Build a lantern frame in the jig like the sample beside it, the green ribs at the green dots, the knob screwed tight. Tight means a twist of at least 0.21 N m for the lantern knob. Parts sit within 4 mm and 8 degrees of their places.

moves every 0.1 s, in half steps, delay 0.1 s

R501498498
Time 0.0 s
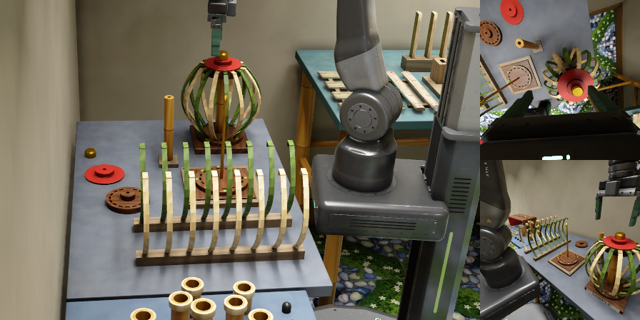C528 R494674735500600500504500600110e560579681

R501492498
R502478499e500482500
R502464499e500464500
R500456500e498456501
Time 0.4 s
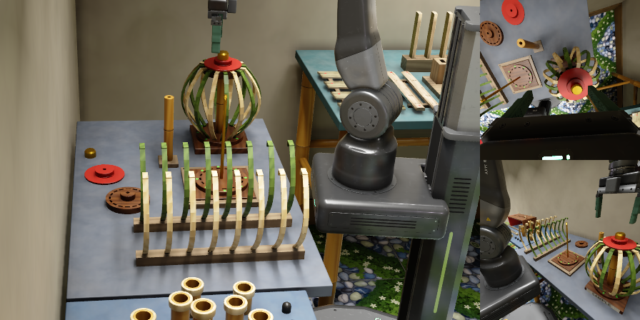C528 R494671735500600500504500600110e560578681

R499462498e498458501
R501474498e498468501
hold
hold
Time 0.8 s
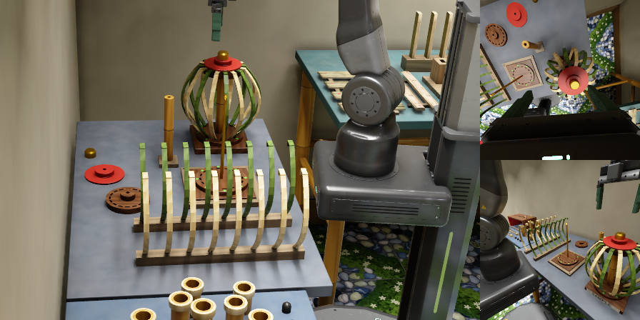C528 R494664735500600500504500600110e559569681

hold
hold
hold
B499498500
B495488500
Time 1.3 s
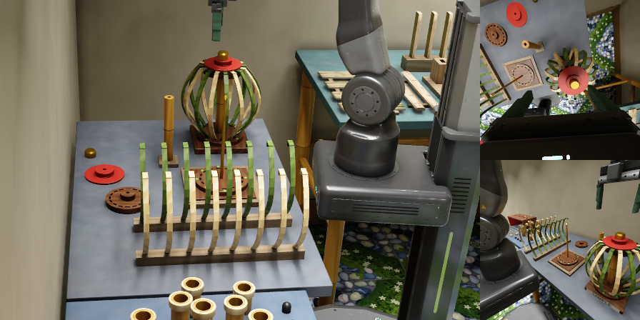C528 R494664735500600500504500600110e559569681

B489473500
B484460500
B481452500
B481451500
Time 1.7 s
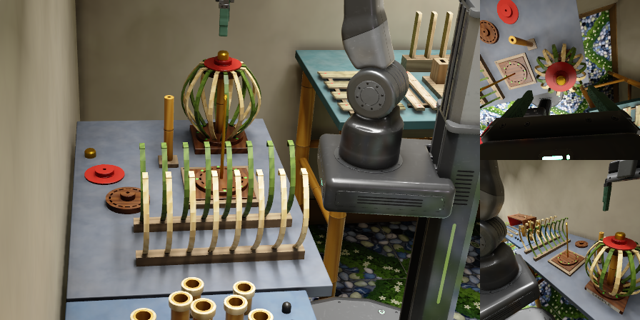C528 R499664747500600500504500600110e564569691

R500498500 B483456500
B486467500
B492481500
hold
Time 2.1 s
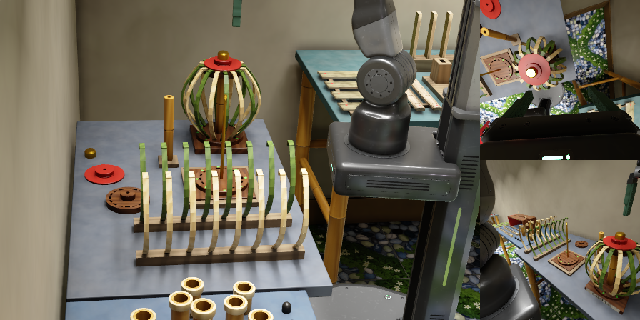C528 R507664765500600499504501600110e572569710

hold
hold
hold
hold
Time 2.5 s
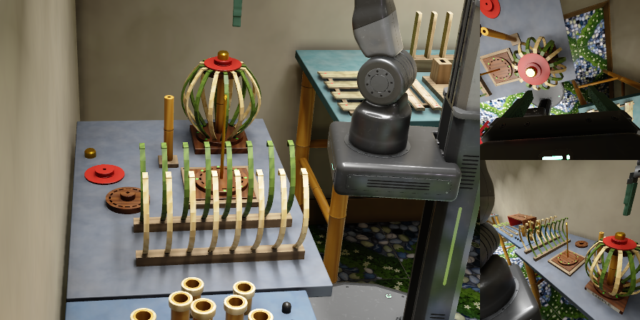C528 R507664764500600500504500600110e573569711

hold
hold
R495494491500500500460
R488490478500500500460
R469498455500502500460
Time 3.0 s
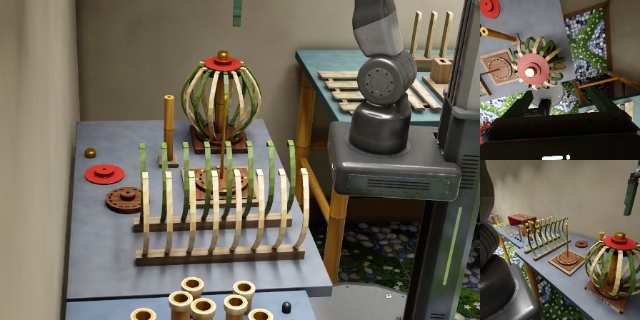C528 R506664764500600500504500600110e572569711

R452512432
R436530418500500500460
R430540411501502502465
R426550410500504500500
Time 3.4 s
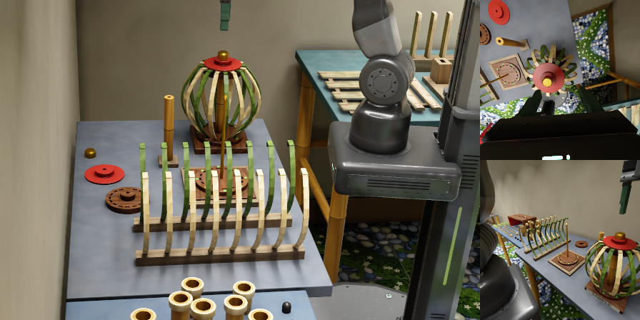C528 R497666752500600500505500600066e569569708

R426552412500508500500
R428554410499512502500
R433554408499514502500
R437554407501516502500
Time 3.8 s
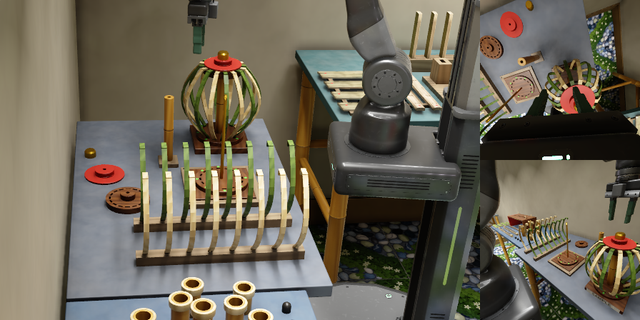C528 R480677733500600500510500599050e556573704

R442554410501516502500
R454552423498514501500
R468550444498512501500
R484540471
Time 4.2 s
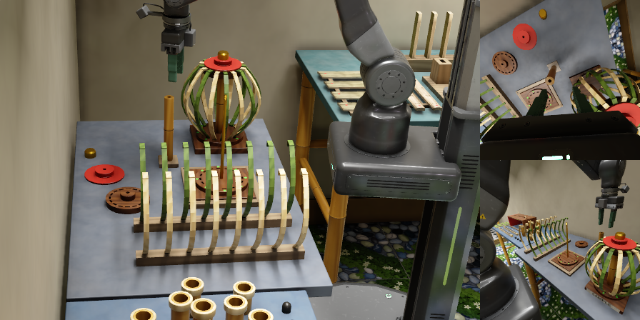C528 R468689714501600501521499598050e543579698

R495530491
R502516499499502502500
hold
R502498501500500500500
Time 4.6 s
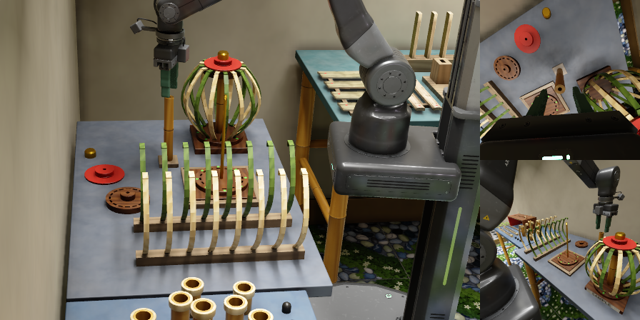C528 R466696710500600500525500597050e539582696

hold
hold
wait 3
R502496499
hold
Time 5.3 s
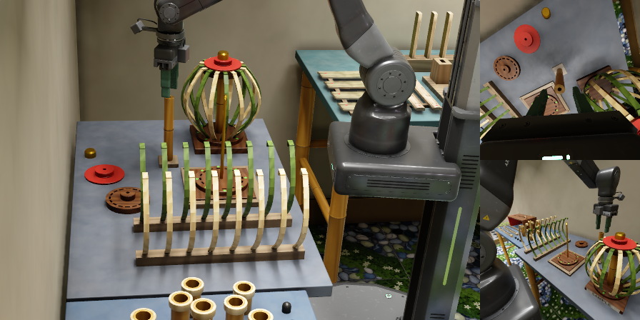C528 R466696710500600500525500597050e539582696

hold
hold
R502510499
R502520499
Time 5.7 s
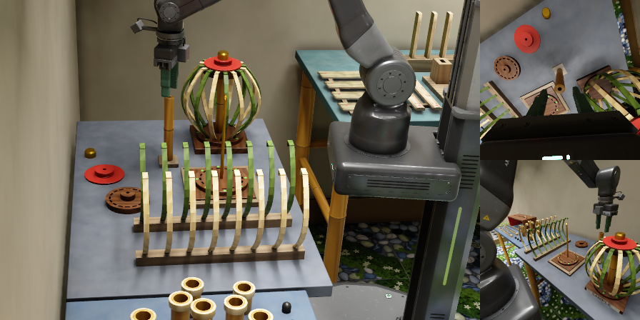C528 R466696710500600500525500597050e539582696

R502532499
R502536499
R502534499
R502524499
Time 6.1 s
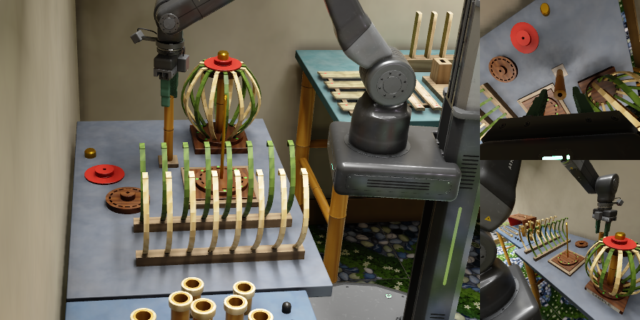C528 R466703710500600500525500597050e536584696

R502512499
hold
hold
R502500501500500500460
R502500501500500500460
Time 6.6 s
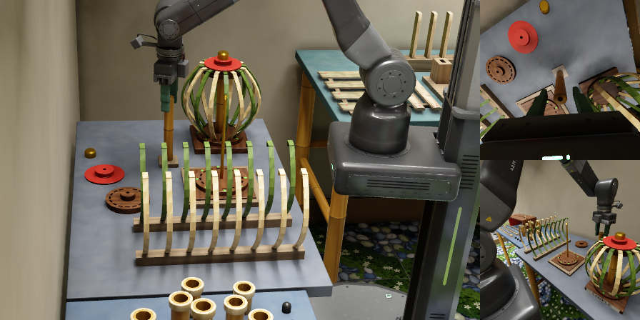C528 R466706710500600500525500597050e534586696

R502498499500500500460
R502498499500500500460
R502498499500500500478
hold
